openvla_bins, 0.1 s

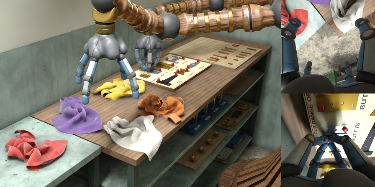R 37 -142 1947, -2 90 43, 13 43 -89, 7, tips 0 -14 178, 13 -1 178, 0 13 178, -13 0 178. L -111 -23 1183, -2 90 43, 49 -36 79, 195, tips 0 110 179, 110 0 179, 0 -110 179, -110 0 179. Base. Camera 746, 2 -90 -43

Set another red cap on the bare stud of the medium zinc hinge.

128 128 128 128 128 128 9 128 125 129 132 128 130 128 132 130 124 128 130 128 128 128 128 128 128 255 128 128 128 128 128 128 128 128 128 128 128 128 128 128 128
